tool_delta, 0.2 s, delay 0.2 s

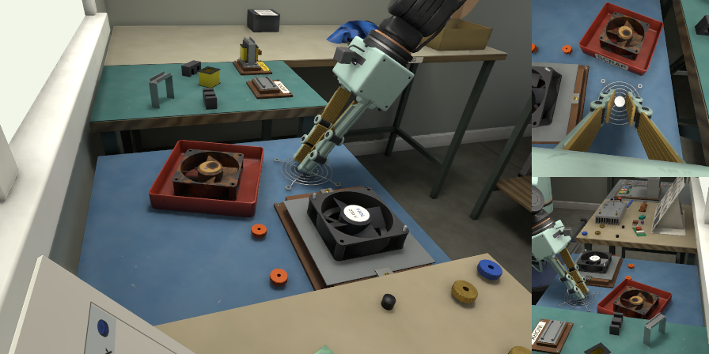R 108 374 619, -47 88 -9, -19 0 98, 28. Camera 413, 3 57 82, 100 -6 0

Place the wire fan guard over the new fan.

R527492450498503498494
